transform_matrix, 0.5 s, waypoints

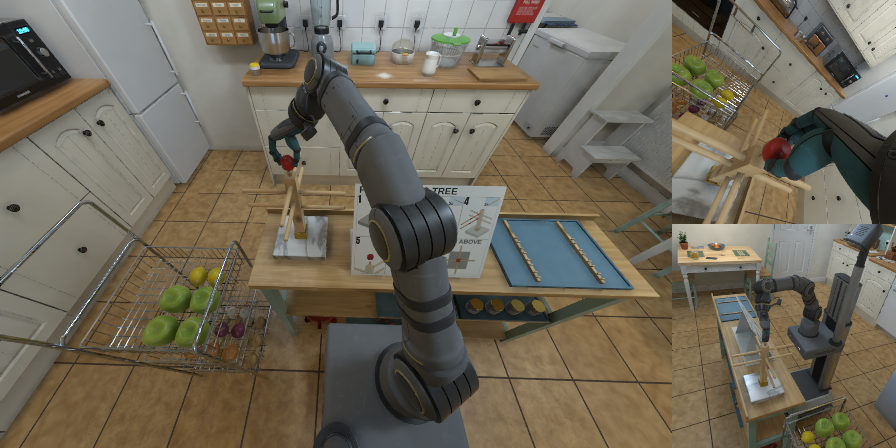R 485 295 345, 0 -1 -100, 27 96 -1, 25, tips 13 20 105, 18 58 105, 4 57 105. Base. Camera 15 161 686, 62 2 -78, 3 -100 0
matrix: -0.963 0.269 -0.004 0.485 0.269 0.963 -0.010 0.295 0.001 -0.010 -1.000 0.345; gripper: 0.025; thumb: 0.013 0.020 0.105; index: 0.018 0.058 0.105; middle: 0.004 0.057 0.105
base: 0.000 0.000 0.000

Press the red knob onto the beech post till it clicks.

matrix: -0.963 0.266 -0.046 0.486 0.269 0.962 -0.056 0.296 0.029 -0.067 -0.997 0.331; gripper: 0.010; thumb: 0.016 0.035 0.101; index: 0.018 0.047 0.103; middle: 0.003 0.054 0.104
